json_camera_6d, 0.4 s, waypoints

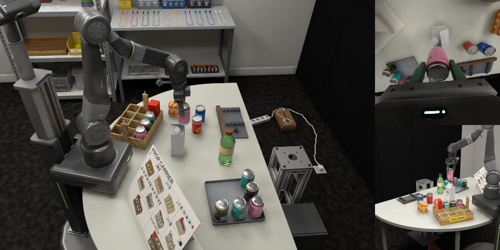R -23 -75 1425, 11 76 64, 5 -65 76, 57. Base. Camera 1184, 2 -76 -65
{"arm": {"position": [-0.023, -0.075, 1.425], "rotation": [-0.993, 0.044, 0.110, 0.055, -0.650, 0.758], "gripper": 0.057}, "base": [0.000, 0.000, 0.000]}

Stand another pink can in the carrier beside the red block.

{"arm": {"position": [-0.118, -0.149, 1.515], "rotation": [-0.981, 0.184, -0.058, -0.165, -0.645, 0.746], "gripper": 0.047}, "base": [0.000, 0.000, 0.000]}
